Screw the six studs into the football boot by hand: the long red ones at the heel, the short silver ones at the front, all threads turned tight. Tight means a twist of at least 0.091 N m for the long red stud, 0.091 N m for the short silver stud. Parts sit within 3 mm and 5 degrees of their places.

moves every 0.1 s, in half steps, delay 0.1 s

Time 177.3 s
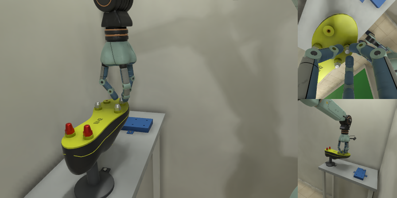C520 R479544379500600500599500490019t500482646i515504646m487513647e555464340

Ri501504500m497498500
Rt500499500m498497499
Ri500503500
Rm499499500
R500504500500486500500
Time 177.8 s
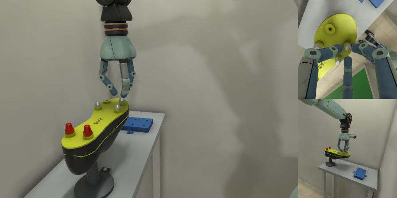C520 R479542379500600500599500490022t500481646i516509646m484510646e556464340

R500510500500464500500
R500520500500450500500
R500528500500448500500i500500501m500499500
R500526500500448500500
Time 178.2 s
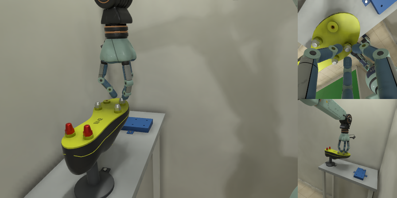C520 R479546379500600500598500518022t500481646i516509646m483510647e555464340

R498514501500448500500
R500506500500460500500
R500502500500482500500
hold
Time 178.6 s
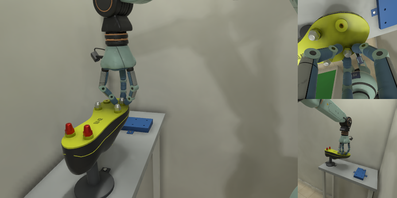C520 R479549379500600500588500548022t500481646i516509647m483509647e554464341

hold
Rt500505500i495497500m504498500
hold
Ri495497499m505498500
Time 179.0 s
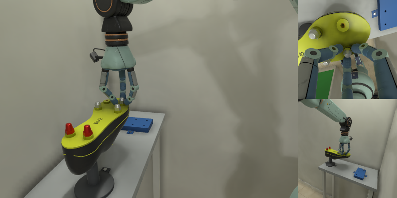C520 R479549379500600500587500549016t500484646i514508647m485508647e554464341

Rt500505500i494497499m505497500
Rt500503500i499499499m501500500
Rt500505498i492495496m507496496
Rt500510494i485491491m514492491
Rt500514491i479488486m520489486
Ri480489487m519489488
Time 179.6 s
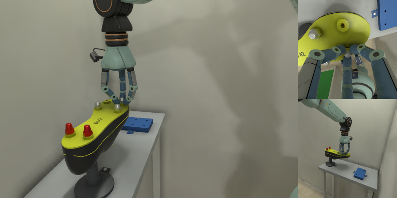C520 R479549379500600500587500549011t500487646i511506647m488507646e554464341

hold
Rt500513493m518490489
R500498500
hold
R500498500500506500500
R500498500500514500500
R500498500500532500500
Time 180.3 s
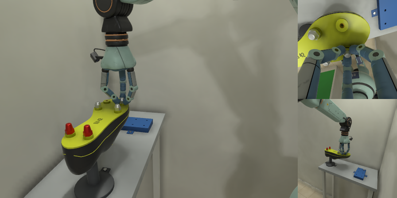C520 R479549379500600500590500544010t500487646i511506646m488507646e554464341

R500498500500550500500
R500498500500560500500
R501498502501562502500i480493488m515487489
R501498502501546502500
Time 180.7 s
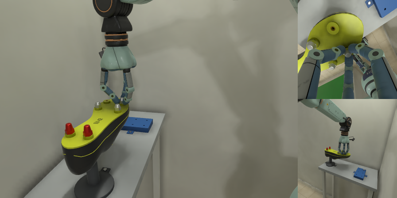C520 R479549378500600500600500504011t500487646i513502646m491510646e554464340

R500498503498526501500i477496488m512484490
R500498503497512500500
Ri477498488m511481490
hold
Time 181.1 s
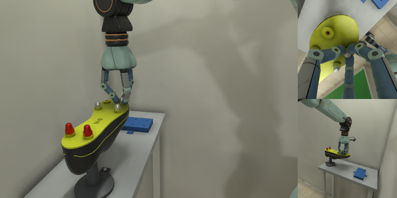C520 R479549379500600500600500492011t500487646i512503646m491511646e554464341

Ri479498489m512479488
R502500499
Ri479500489m512478487
Rt500507496i490498495m508491494
R500500497500498500500t500501500i500500501m501500500
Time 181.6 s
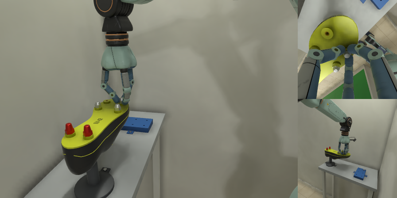C520 R479549379500600500600500492011t500486646i511502646m489510647e554464341

R500494497t500498500i502501500m499501500
R500486497t500496500i503503500m497502500
R500478497
R500470500t500498500
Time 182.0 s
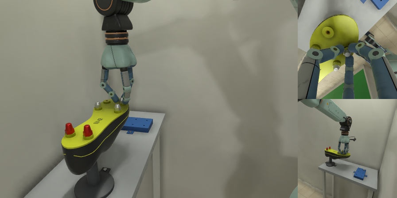C520 R479547379500600500600500493016t500483646i514504646m488512647e555464340

R500476500i502503500m497499500
R500488500i502504500m497498500
Rt500499500
Rm498498500
